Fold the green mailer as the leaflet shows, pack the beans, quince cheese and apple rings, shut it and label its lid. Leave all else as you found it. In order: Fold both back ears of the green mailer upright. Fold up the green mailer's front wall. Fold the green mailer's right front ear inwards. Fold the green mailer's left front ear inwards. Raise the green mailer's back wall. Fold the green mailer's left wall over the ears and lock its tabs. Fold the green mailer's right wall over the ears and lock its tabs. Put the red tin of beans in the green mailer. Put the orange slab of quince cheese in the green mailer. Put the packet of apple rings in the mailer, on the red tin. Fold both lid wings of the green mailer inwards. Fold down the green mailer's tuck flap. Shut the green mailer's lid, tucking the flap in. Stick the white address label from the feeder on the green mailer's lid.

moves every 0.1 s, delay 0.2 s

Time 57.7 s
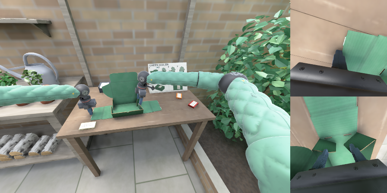C535 R487629421481598500525505403068e612561369 L392647401499600500598501520000e328546303 E491534

R503511496 L508486500504500483500
R503511496 L510486500505501478500
R504511496 L512484501505500475500
L516482503505500474500
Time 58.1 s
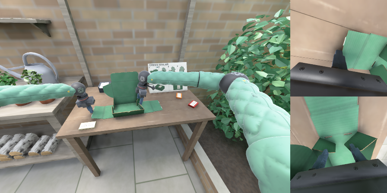C535 R488629421481598501525505403069e613561368 L395642402516599503597483520000e325546298 E491534

R503511497 L522484504505500477500e494520491
L526487505504500481500e499517499
L526484505503500487500e502511504
R502511496 L523479504502500491510e503506506
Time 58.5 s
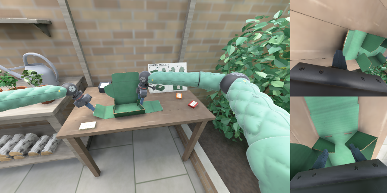C535 R489630421481598500525505403069e614562368 L401636403547588509586452518000e320555289 E491534

L520473504502500493500e504499507
L520474503502500493518
L523476504502500493500
L526479505501500493509
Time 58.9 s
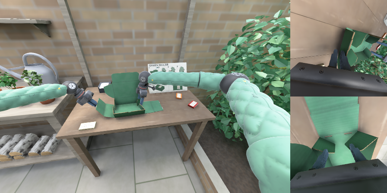C535 R489629421481598500525505403069e614561368 L409627405558580512579441516017e320555289 E491534

L531483505501500494500
L533489506501500495509
L533496506501500495500e511506519
L530502506501500495500e512508519
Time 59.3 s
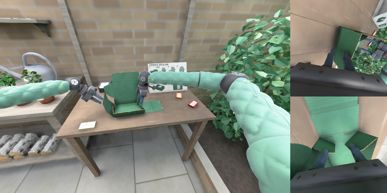C535 R489629421481598501525505403069e614561368 L421619407565575513573433515035e321556292 E491534

L519504503
L508502500
hold
hold
